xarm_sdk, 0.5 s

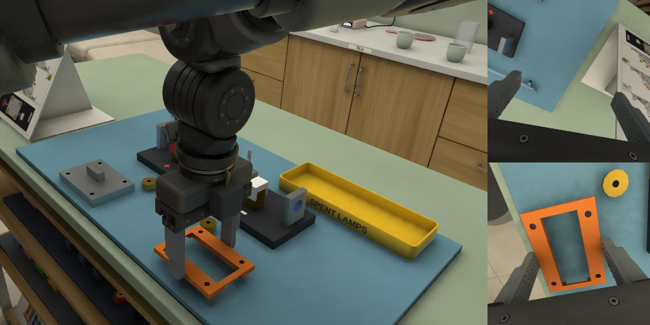R 411 -320 894, 0 0 -100, 97 -26 0, 75. L 626 70 1098, 0 0 -100, 0 100 0, 110. Camera 50 -554 1258, 78 40 -48, 49 -87 7
right.set_servo_cartesian([410.9, -320.3, 893.8, -179.9, 0.0, 74.9])
right.set_gripper_position(578)
left.set_servo_cartesian([626.2, 69.8, 1097.9, -180.0, 0.0, -180.0])
left.set_gripper_position(850)

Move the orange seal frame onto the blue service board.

right.set_servo_cartesian([410.6, -320.1, 876.7, -179.9, 0.0, 74.9])
right.set_gripper_position(511)
left.set_servo_cartesian([626.3, 69.8, 1097.8, -180.0, 0.1, -180.0])
